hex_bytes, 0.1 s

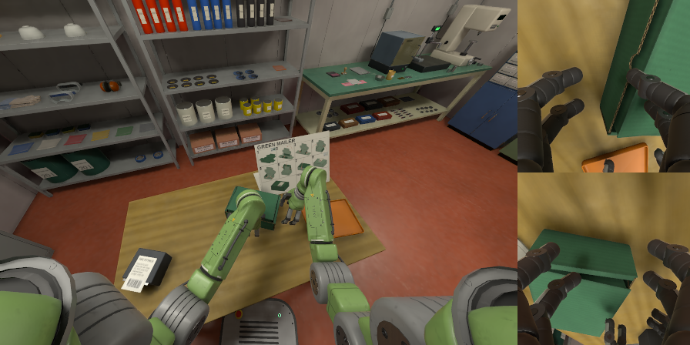R 126 713 380, -26 97 1, -1 1 -100, 86, tips 18 -51 147, 18 51 147, -18 51 147, -18 -34 148. L -24 710 321, 1 98 20, 3 -20 98, 42, tips 19 29 147, 18 -29 147, -18 -29 147, -18 54 148. Base. Camera 821, 0 76 65, 100 0 0

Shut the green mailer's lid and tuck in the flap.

8038297858008008005038008008008008008008008008008007E27F480C86D830800800800A838008008008008008008008008008007C57FC800800800
